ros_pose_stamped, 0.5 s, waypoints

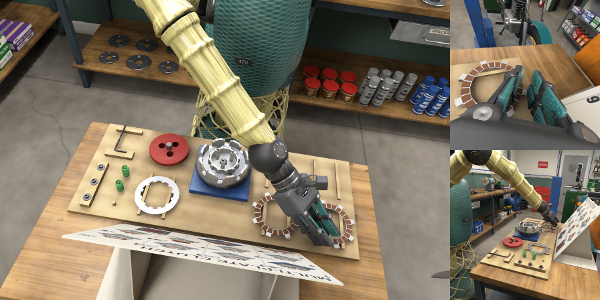R 784 302 51, 36 72 -59, 90 -44 0, 21. Camera 1171 104 752, -62 -8 -78, -23 97 8
pose: {position: {x: 0.7844, y: 0.3021, z: 0.0509}, orientation: {x: -0.758, y: -0.470, z: -0.384, w: 0.239}}
gripper: {position: 0.0210}

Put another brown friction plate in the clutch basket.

pose: {position: {x: 0.7780, y: 0.2806, z: 0.0736}, orientation: {x: -0.762, y: -0.464, z: -0.384, w: 0.237}}
gripper: {position: 0.0124}
